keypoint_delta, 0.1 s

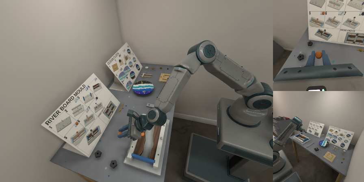R -135 580 332, -82 58 2, 3 1 100, 23. Base. Camera 704, -6 66 75, 100 9 0

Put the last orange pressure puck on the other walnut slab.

R555499493501503539503502494 B500500500
